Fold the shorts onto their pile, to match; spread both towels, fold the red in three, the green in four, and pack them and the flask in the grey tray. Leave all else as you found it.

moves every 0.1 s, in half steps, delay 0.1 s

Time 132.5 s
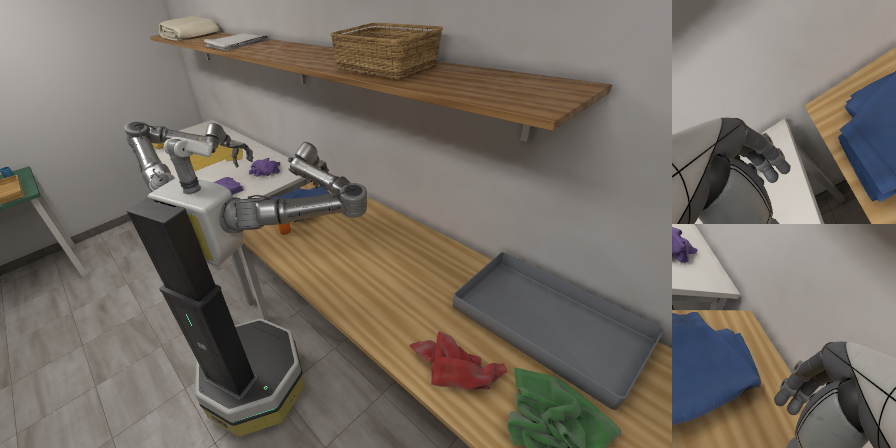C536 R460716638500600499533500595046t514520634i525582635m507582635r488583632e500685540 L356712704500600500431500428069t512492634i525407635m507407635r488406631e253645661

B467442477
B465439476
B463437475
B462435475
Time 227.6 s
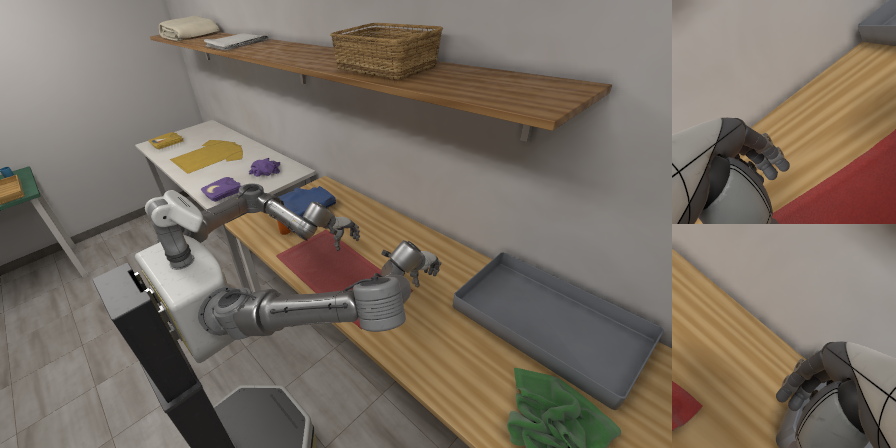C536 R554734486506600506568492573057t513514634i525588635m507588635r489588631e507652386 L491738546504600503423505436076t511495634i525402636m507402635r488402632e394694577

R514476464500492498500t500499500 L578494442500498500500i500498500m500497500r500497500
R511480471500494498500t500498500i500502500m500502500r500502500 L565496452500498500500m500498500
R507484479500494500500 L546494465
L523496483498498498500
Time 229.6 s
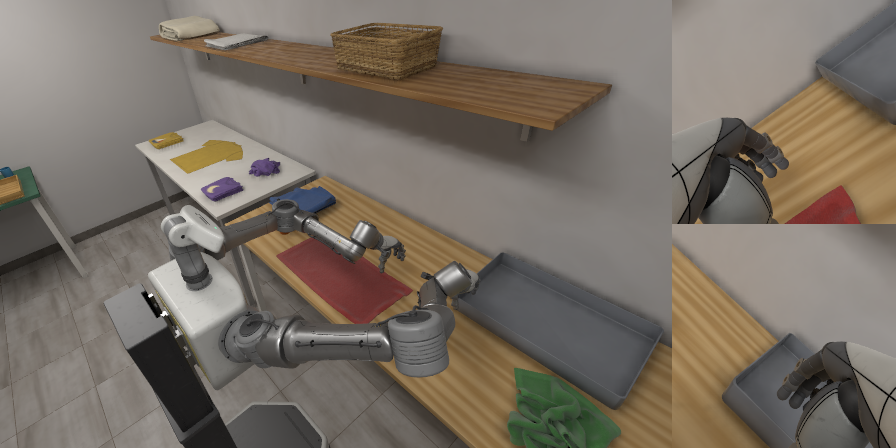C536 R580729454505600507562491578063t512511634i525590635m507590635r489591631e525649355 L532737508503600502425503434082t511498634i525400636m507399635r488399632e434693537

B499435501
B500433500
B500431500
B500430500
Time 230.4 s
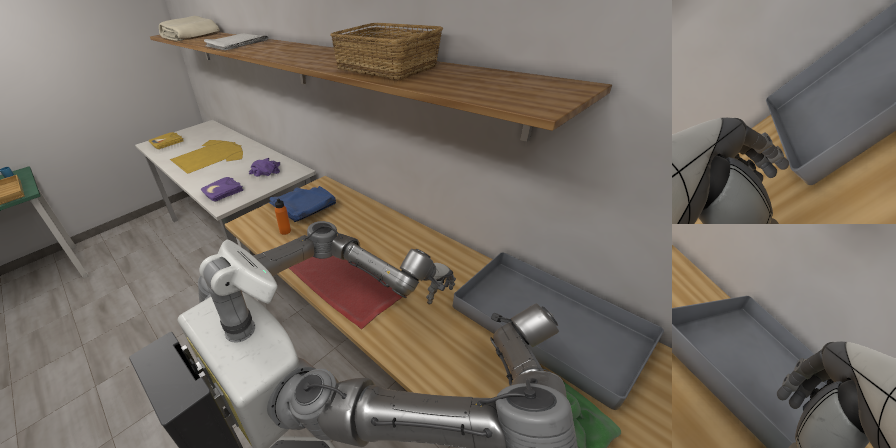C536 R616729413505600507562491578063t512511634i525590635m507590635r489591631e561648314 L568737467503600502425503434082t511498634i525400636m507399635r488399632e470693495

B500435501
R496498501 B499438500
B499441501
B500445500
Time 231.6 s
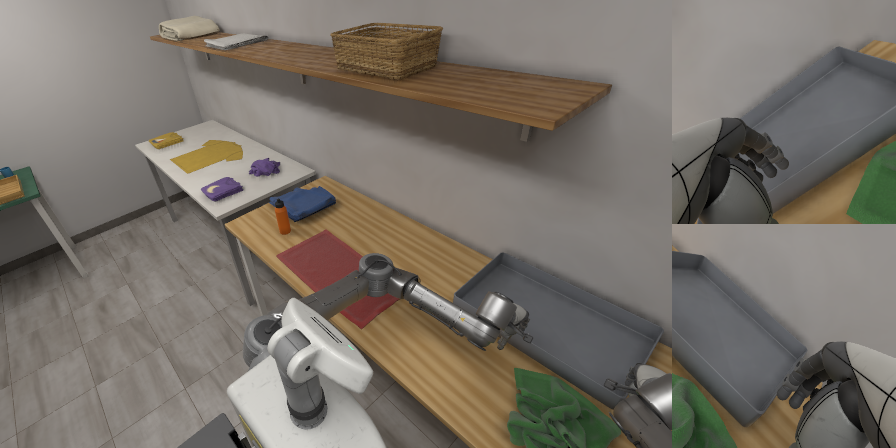C536 R656729368505600507562491578063t512511634i525590635m507590635r489591631e602648270 L608737422503600502425503433082t511498634i525400636m507399635r488399632e509693451

hold
hold
hold
hold
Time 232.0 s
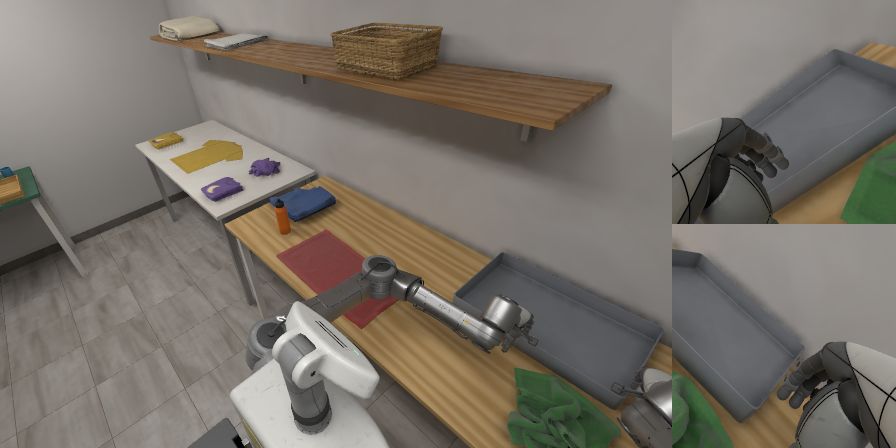C536 R658729367505600507562491578063t512511634i525590635m507590635r489591631e603648268 L609737421503600502425503433082t511498634i525400636m507399635r488399632e511693449

hold
hold
hold
hold
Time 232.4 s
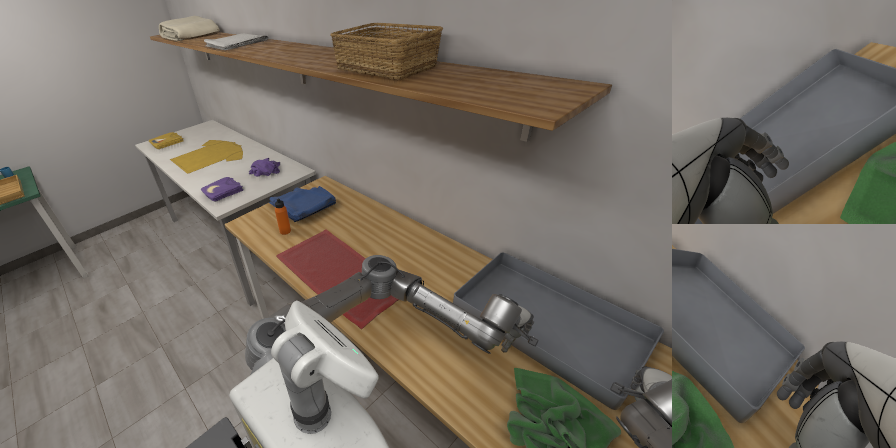C536 R658729366505600507562491578063t512511634i525590635m507590635r489591631e603649268 L609737420503600502425503433082t511498634i525400636m507399635r488399632e511693449

L505508497500504500500m500501500r500501500
L514518490500506500500t500498500i500501500r500503500
L523534483500510500500t500487500i499507500m500504500r500504500
L528542480500514498500t500499500i500502500m500503500r500502500
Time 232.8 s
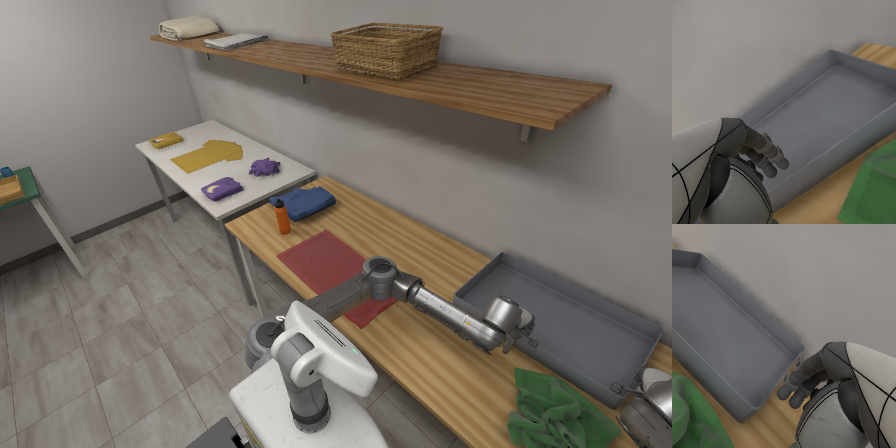C536 R657729367505600507562491578063t512511634i525590635m507590635r489591631e603649268 L611739420502600502424503435082t511498634i525400636m507400635r488400631e512694448

L529550480500516498500t500498500i500504500m500504500r500503500
L527552484500516498500t500496500i500503500m500503500r500505500
L523554485500516498500t501482499i500510500m500505500
L518554489500516498500t500501500i500501500m500502500r500501500e509524481
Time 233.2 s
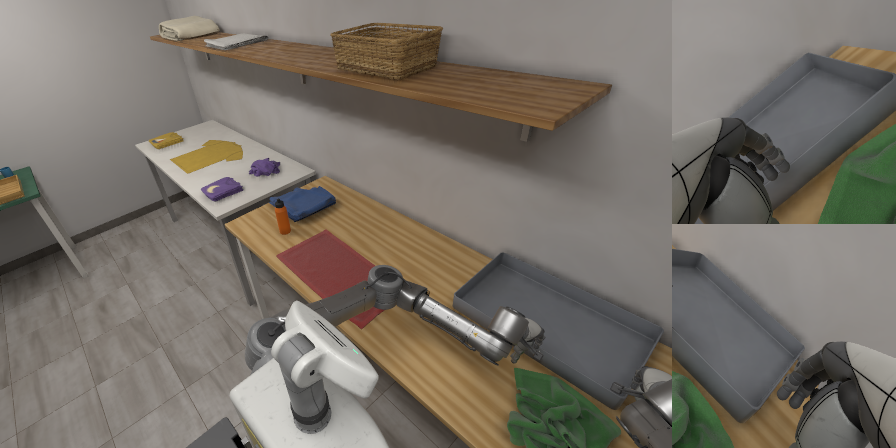C536 R658729367505600507562491578063t512511634i525590635m507590635r489591631e603649268 L617749416503600502418503443071t511492634i525405636m507404635r488404631e515699443

L516554490500514498500t500503500i500501500m500504500r500503500
L513554494500512498500t499504500i500501500m500504500r500504500
L509556495500508498500
L507558495t500501500i500500499m500501500r500501500
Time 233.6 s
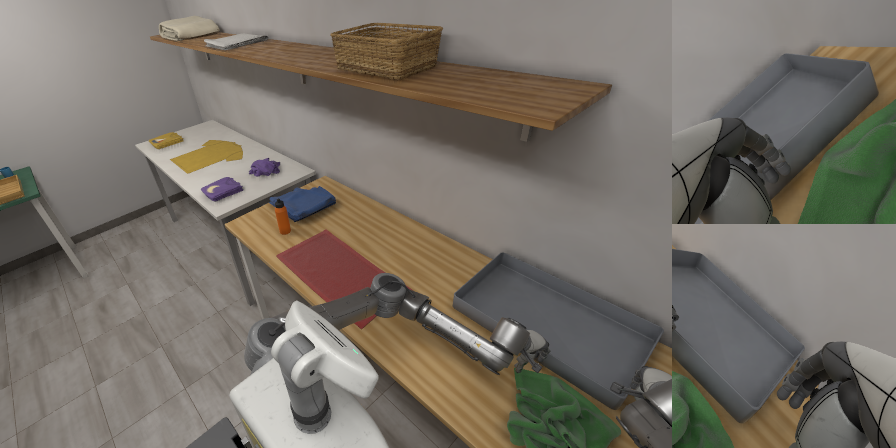C536 R658729367505600507562491578063t512511634i525590635m507590635r489591631e603649268 L622761414503600502412504452064t512489634i525409636m507409635r488408631e516704440

L504560499t500499500i500502500m500502500r500502500
L502556498t500497500m500501500
L500536500t501489499i500506500m500503500
L498514500t500499500i500501500m500501500
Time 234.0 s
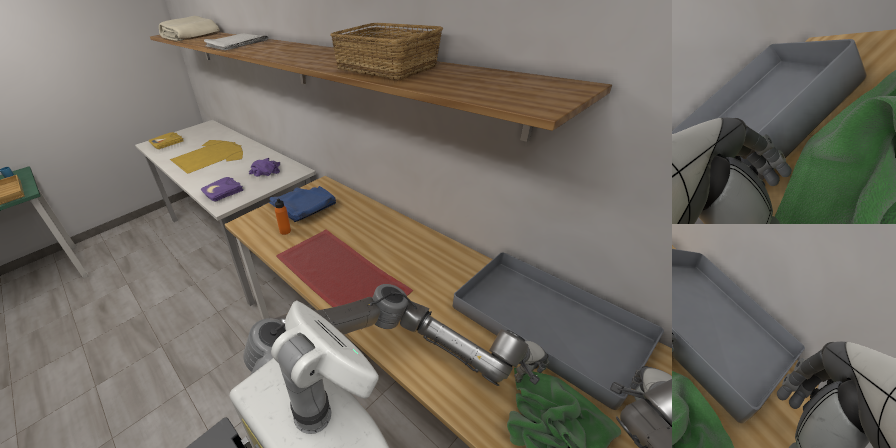C536 R658729367505600507562491578063t512511634i525590635m507590635r489591631e603649268 L623773413504600502412504453060t512487634i525412636m507411635r488411631e516712435

L496510499
L496518499e504506490
L496516499
hold
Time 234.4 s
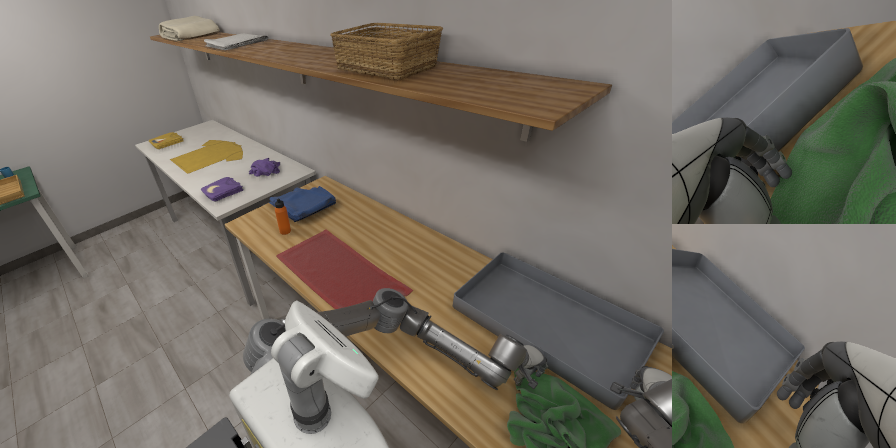C536 R658729367505600507562491578063t512511634i525590635m507590635r489591631e603649268 L623777413504600502412504453056t513485634i525413636m507412635r488411632e516714434

hold
L498506502500500500500t500501500
hold
R498498500
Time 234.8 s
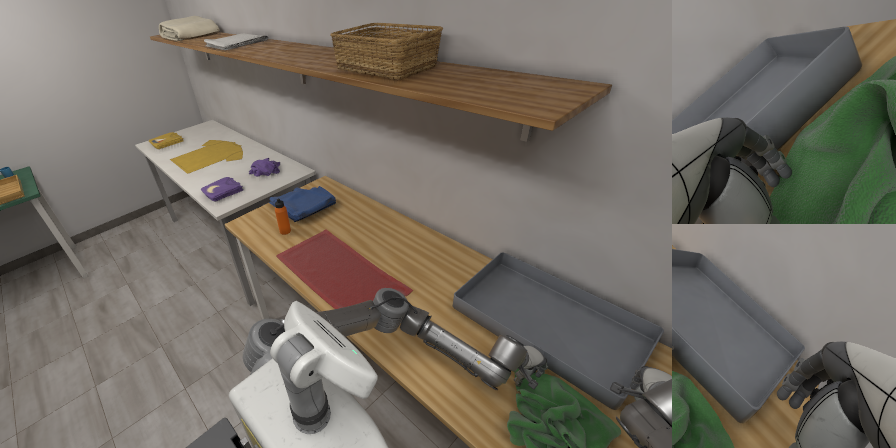C536 R657729367505600507562491578063t512511634i525590635m507590635r489591631e603649268 L623777413503600502412504454057t513486634i525413636m507412635r488411632e517713434

Lt500499500i500502500m500502500r500502500
Lt500496500m500501500r500505500
Lt501487498i500507499m500504499r500506500
Lt502475496i499513498m500507499r500505500
Lt503466492i499518497m500510498r500504500
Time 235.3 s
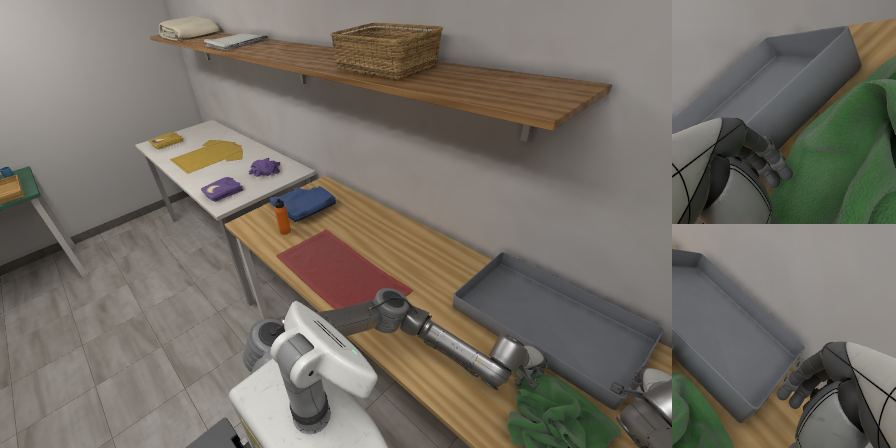C536 R658729366505600507562491578063t512511634i525590635m507590635r489591631e603649268 L623777413503600502412504454048t513481633i525417635m507415635r488416632e517713434

Lt502473493i499516497m500510498r500505500
Lt500488497m500508499r500508500
L496500499500500498500t498503502i500503500m500506500r500509500
Lt497508504i500499501m500503501r500507500
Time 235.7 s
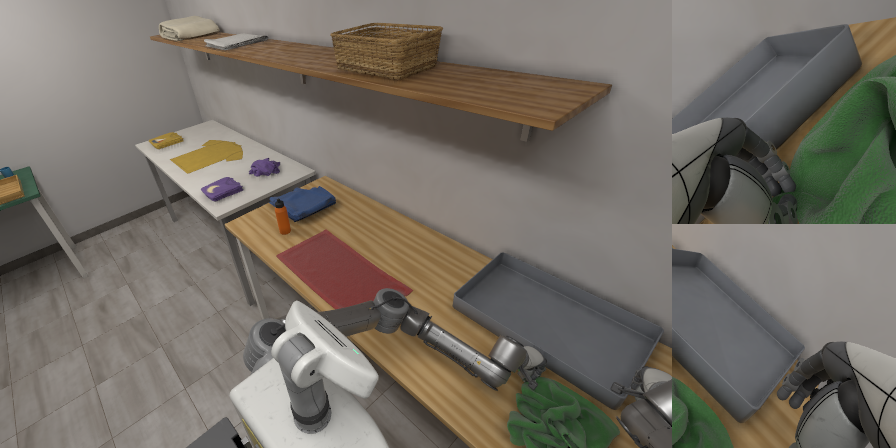C536 R658729366505600507562491578063t512511634i525590635m507590635r489591631e603649268 L624778413504600502412504453006t519453628i524434632m507426633r488424632e516714434

Lt497510504i501497502m500500502r500502500
L496500501t497513504i501494502m500498502r500498500
L496500501500500498500t497514503i501492502m500497501r500496500
Lt498511503i501495502m500499501r500499500
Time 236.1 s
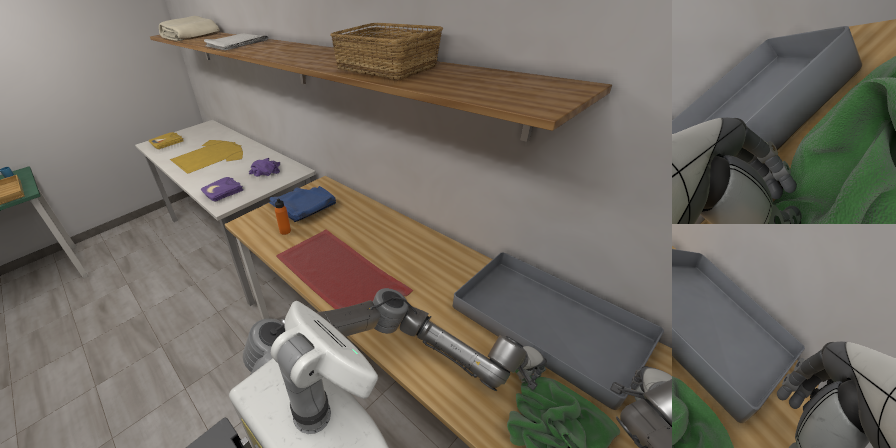C536 R658729366505600507562491578063t512511634i525590635m507590635r489591631e603649268 L623778413505600502412505454018t516463632i524431634m507428634r488427632e516714434

Lt498509502i501497501
Lt499504502i500499501r500502500
L496504499502500498500t499503501i499500500m500499500r500503500
Lt500492499i499506499m500502500r500505500
L496506499t502481494i499513496m500506498r500505500
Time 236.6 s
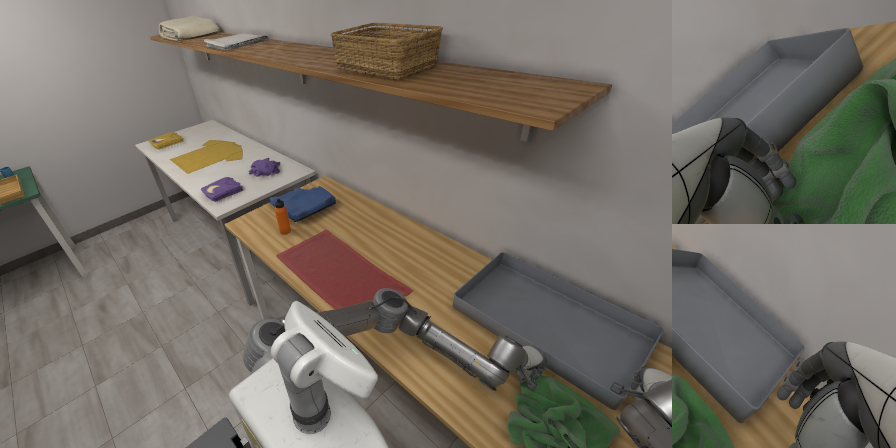C536 R658729366505600507562491578063t512511634i525590635m507590635r489591631e603649268 L624777413506600503412506454025t516468634i525427636m507427635r488427632e516714435

L496506501500500498500t503470488i499518494m500509497
L496504501501500496500t502475489i499514495m500509497r500503500
L496502499501500496500t501484493r500503500
Lt501484493i498511497
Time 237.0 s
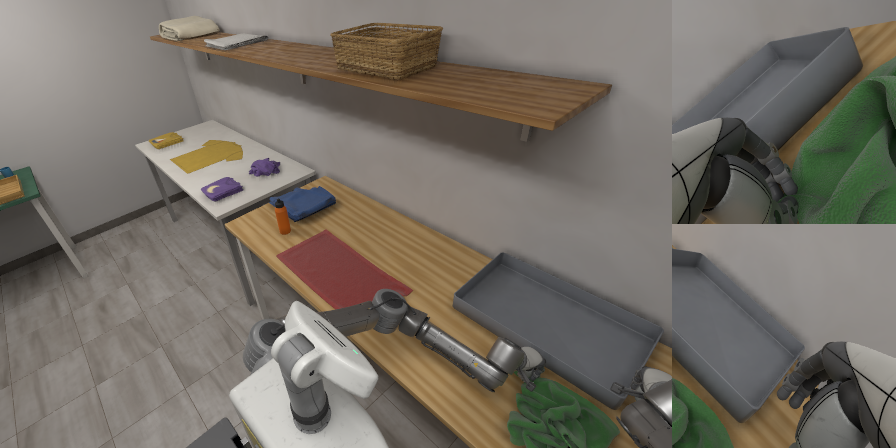C536 R658729366505600507562491578063t512511634i525590635m507590635r489591631e603649268 L623778413507600504412508454001t518453629i524436633m507434633r489432632e515715435

Lt500485494m500504500r500502500
Lt500488495i499510497r500502500
Lt500491497i499508498r500503500
L496502501500500500500t500491497i499509498
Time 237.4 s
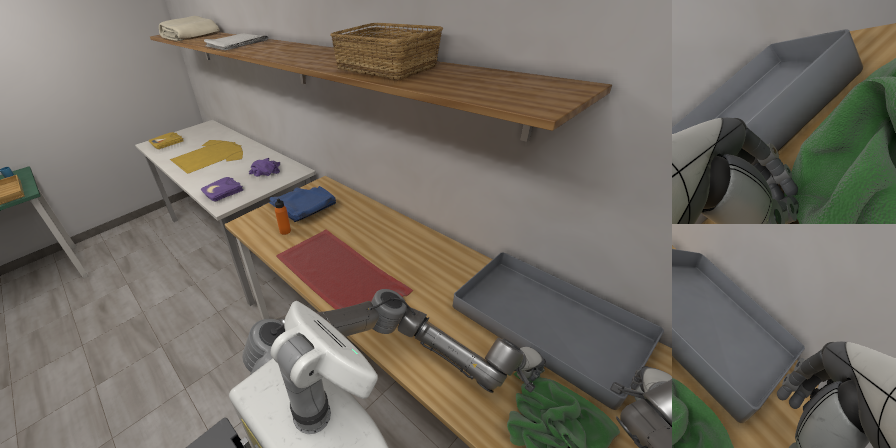C536 R658729366505600507562491578063t512511634i525590635m507590635r489591631e603649268 L623778413508600504412509454001t518453630i524436634m507435634r489436632e515715435

Lt501482492i498513495m499506498r500502500
Lt501480491i498515495m499507498r500502500
Lt502480490i498515494
Lt502480490
Lt502479490i498516494m500507497r500501500
Lt502479490
Lt502479490
Lt502478489m500508497r500501500
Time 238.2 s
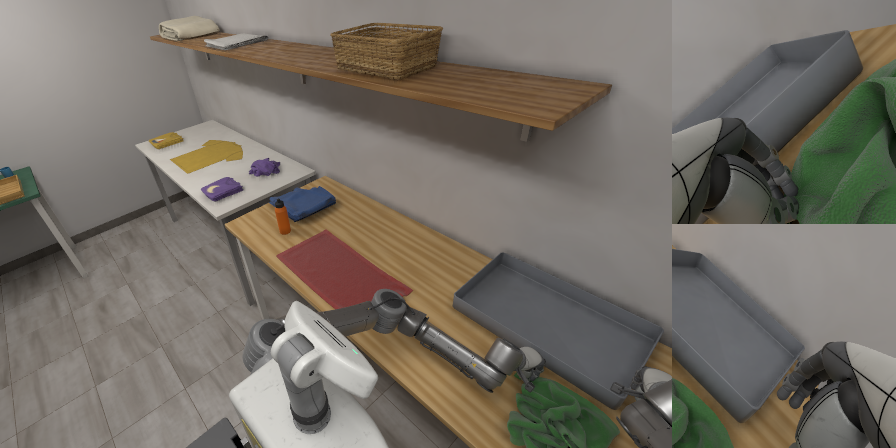C536 R658729366505600507562491578063t512511634i525590635m507590635r489591631e603649268 L623778413509600504412510454000t518453631i524437635m506437634r489440632e515715435

Lt502478489
Lt502478489
Lt502478489i499517493
L496502499t502478489
L496498499t502478489
L496492499t502478490
L498482500t502478490r500501500
L498474500t502478490
L496470499t502478489m500509496
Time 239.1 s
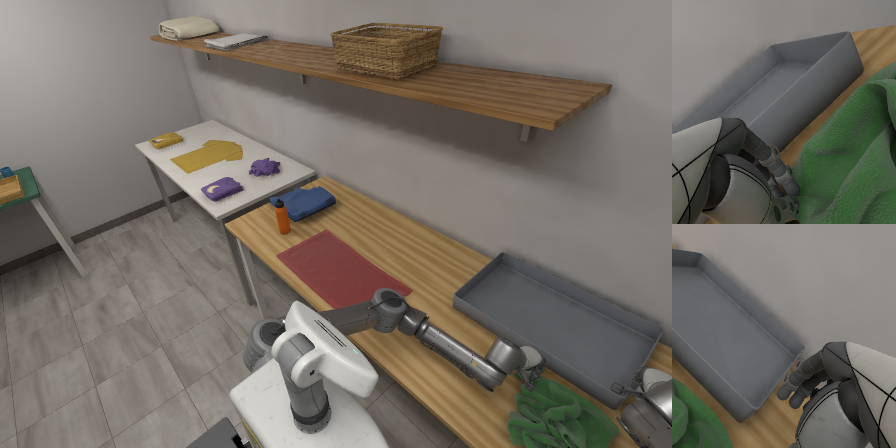C536 R658729367505600507562491578063t512511634i525590635m507590635r489591631e603649268 L623776413508600504412509454000t518452631i526437635m506436635r489441632e515715436

L496468499t502478489m500510496
L498468502t502478489i496518493r500501500
L498470502t502478489
L496478501t502477489
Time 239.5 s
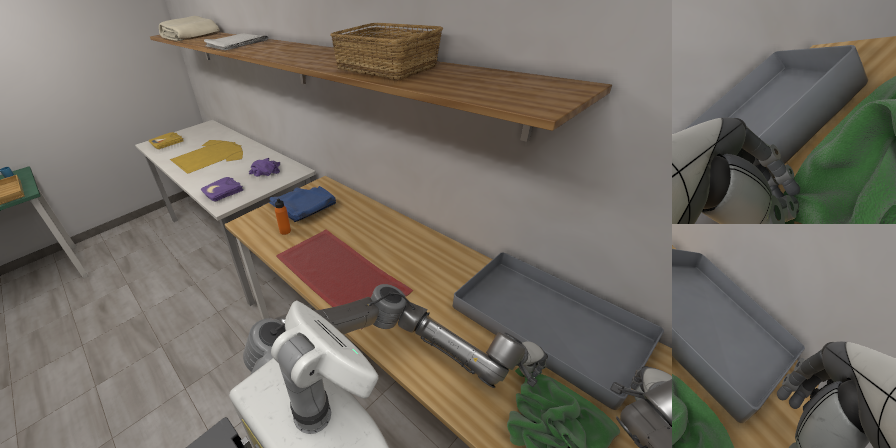C536 R658729366505600507562491578063t512511634i525590635m507590635r489591631e603649268 L623770413508600504412509454000t518452631i525437635m506436635r489441632e515712437

L496482499t502477489
Lt502477488
Lt502477488i498519492m500509496
L498498500t502477488r500501500
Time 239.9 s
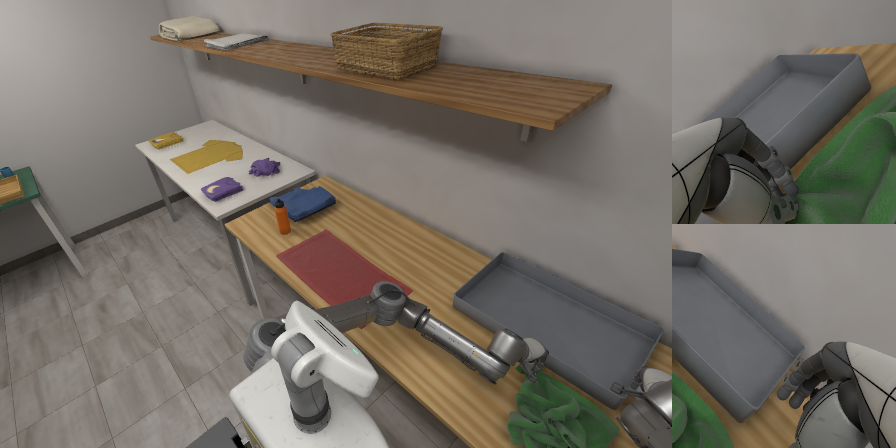C536 R658729366505600507562491578063t512511634i525590635m507590635r489591631e603649268 L623767413508600504412509454000t518452632i524437635m506437635r489442632e515710438

Lt502477488
Lt502477489m500510496
Lt502477489i495517493
Lt502477489
L496498501t502477489i495518493
Lt502477488i496519492m500510495r500501500
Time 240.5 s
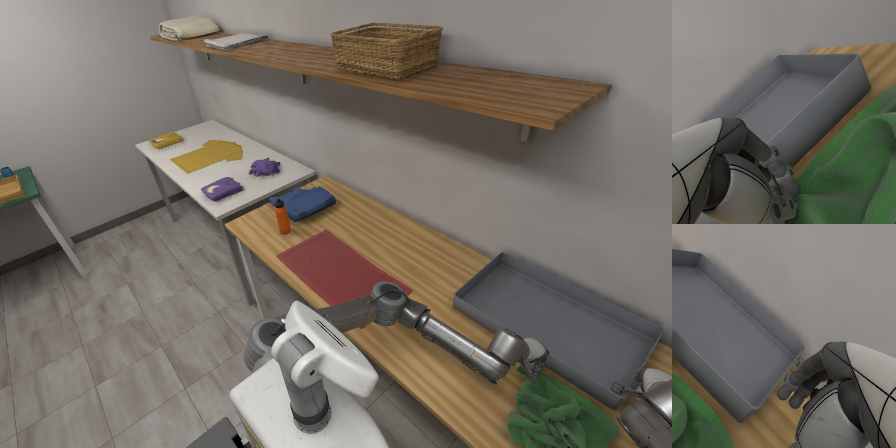C536 R658729366505600507562491578063t512511634i525590635m507590635r489591631e603649268 L623767413508600504412509454000t518451632i526438635m506438635r489443632e515710438

Lt502476488
Lt502476488
Lt502476488
R496496497 L496490499t502476488
R499494496502500502500 L494476499500500498500t502476488m499511495e506484503
R500492490505500505500 L494456499503500496500t502476488
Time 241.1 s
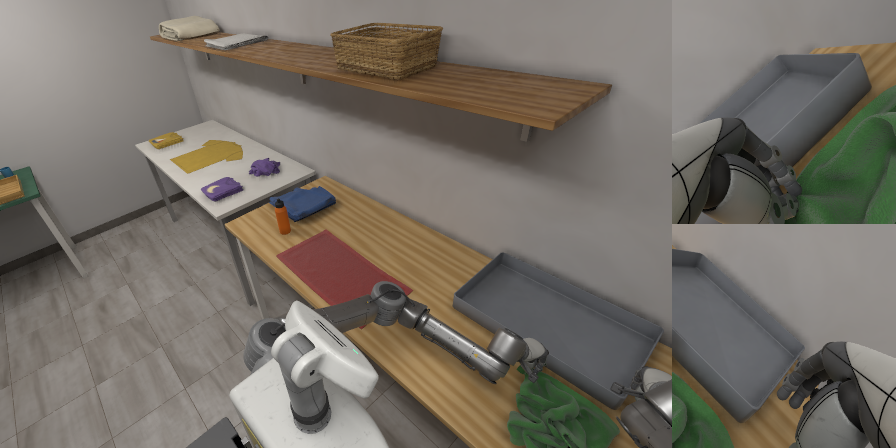C536 R658729366505600507562491578063t512511634i525590635m507590635r489591631e603648268 L623767413508600504412509454000t519451632i527438636m507437635r489444632e515710438

R500490486507500507500 L492438499503500494500t502476488
R501488484509500508500 L490430496503500494500t502476488
R500488486509502508500 L491426494503500494500t502476488
R500488486509502509500e498504489 L490428496503500496500t502476488e502462511
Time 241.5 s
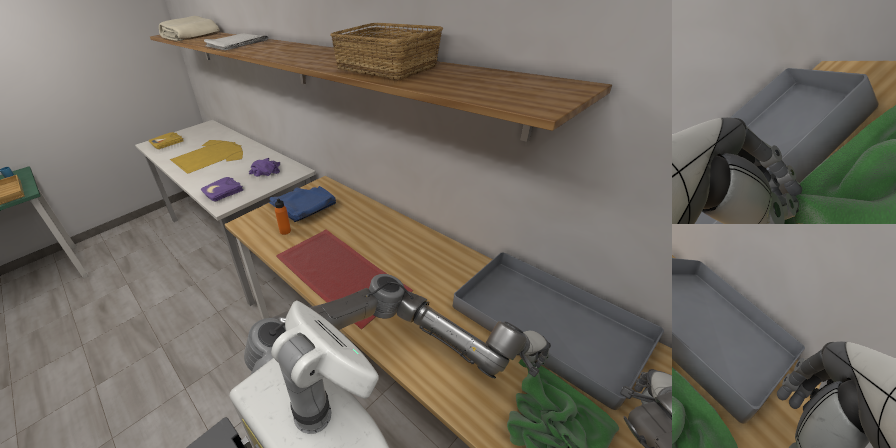C536 R658727364501599511562491578063t512511634i525590635m507590635r489591631e602648265 L622756413512599506412513454000t519451632i527438636m506438635r489444632e515704441

R498488486509500509500e499506492 L490426498503500496500t502476488e502458511
R498488488509500509500e499506492 L490428496503500494500t502476488e503460509
R496488487509500509500 L490428496503500494500t502476488
R496488489507500509500 L490428496503500494500t502476488
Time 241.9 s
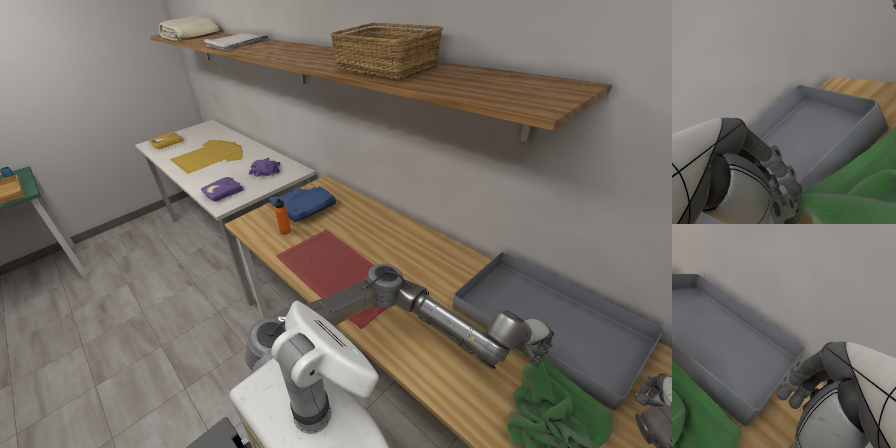C536 R659725361494598518563490577063t512511634i525590635m507591635r489591631e601648262 L621741412515599508413517454000t519451632i527438636m506438635r489444632e514697444

R495488491507500507500 L490426498503500494500t502476488
R495488491509500508500 L490428498503500494500t502476488
R493488491509502509500 L490428498503500494500t502476488r500501500e501458504
R493488491509502509500 L490428498503500496500t502476488i494519492e502460502
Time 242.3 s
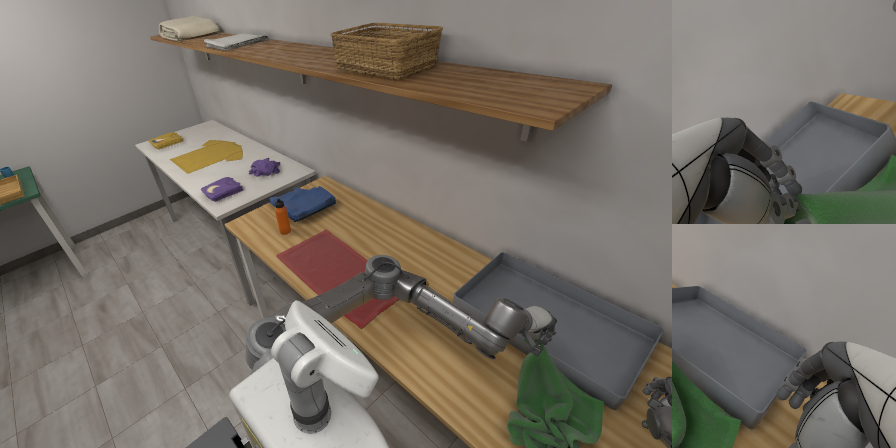C536 R658723359488596523564489576063t512511634i525590635m507591635r489591631e600649259 L620727412519598510414522455000t519450632i527438636m506438635r489444632e514690446

R493490493509500509500 L490428498503500494500t502476488e502462502
R493490493509500509500 L488428498503500494500t502477488i495520492
R491488494509500509500 L488428498503500492500t502476487
R491488494509500509500 L488428500503500492500t502476487
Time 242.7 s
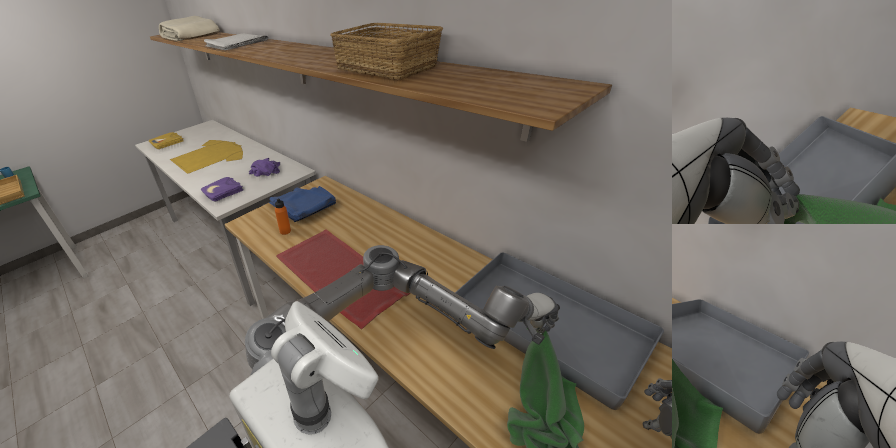C536 R657721358482594530565489575063t512511634i525590635m507591635r489591631e599651257 L619713411523597512414526455000t519451632i525437636m506439635r489445632e513682447

R490488496509500509500 L486428502506500491500t502476487
R490488498509500509500 L486428502506500491500t502476487e493462505
R488488498508500511500 L483426505506500491500t502476487
R488488498508500511500 L481426507506500491500t502476487
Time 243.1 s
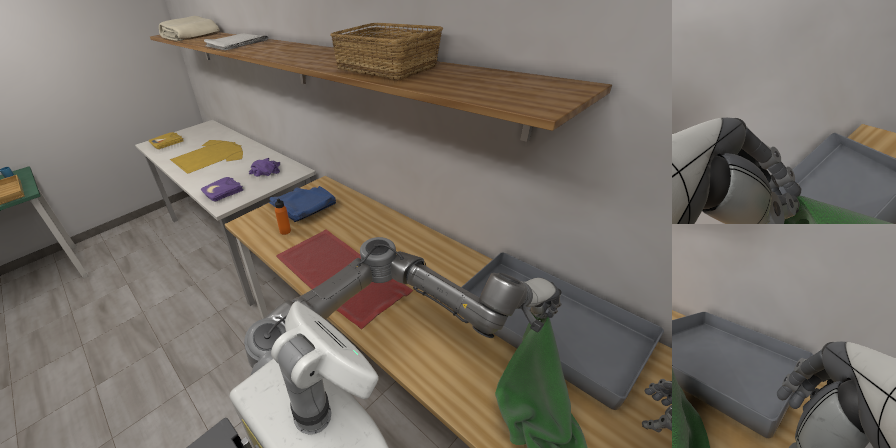C536 R656719358475590535566489574063t512511634i525590635m507591635r489591631e598652255 L617698412529595515416532456000t519451632i526438636m506439635r489445632e512675449

R486488500510500512500 L481428507504500488500t502476487
R488488502511500510500 L480426509504500488500t502476487
R486488502509500509500 L478428511506500491500t502476487
R483490503509500509500 L478428511506500491500t502476487e485464508
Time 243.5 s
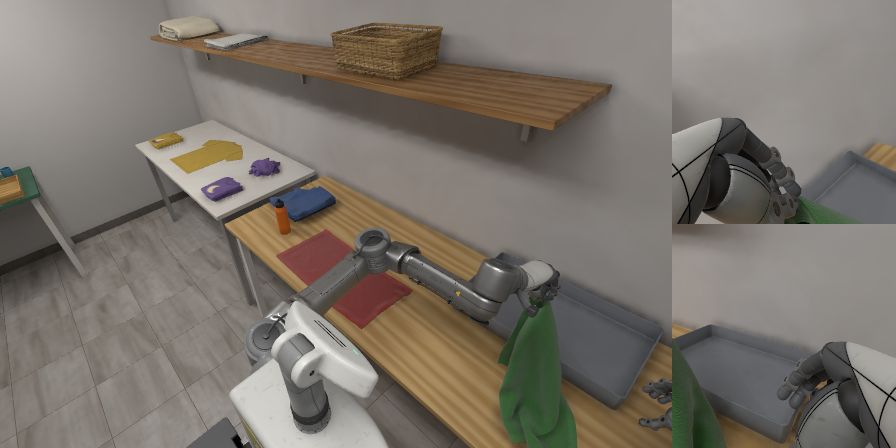C536 R654717358468585541567489574063t512511634i525590635m507591635r489591631e598653253 L614683413536592518419540457000t519451632i526438636m506439635r489445632e509668451

R483488503509500509500 L476430510506500491500t502476487e482464509
R483488503510500512500 L476430512506500491500t502476487e482468509
R483488505510500512500 L473430514506500491500t502476487e482472509
R481490505510500512500 L475432516504500490500t502476487e480472509
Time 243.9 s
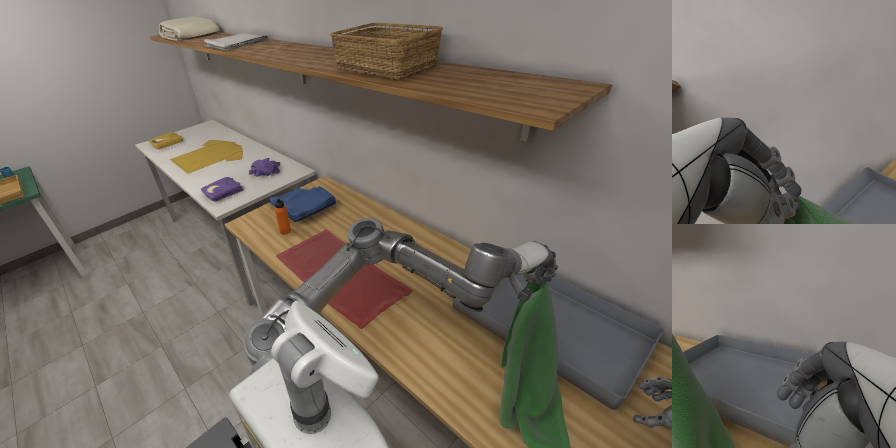C536 R651715358462580547568489573063t512511634i525590635m507591635r489591631e598654252 L610669416541588522422547459000t519450632i526438636m506439635r489445632e505661453

R481490505509500509500 L473434516504500490500t502476487
R481488505509500509500 L471436516506500489500t502476487
R479490505509500509500 L471438516506500489500t502476487
R477492506510502512500 L471440518506498491500t502476487
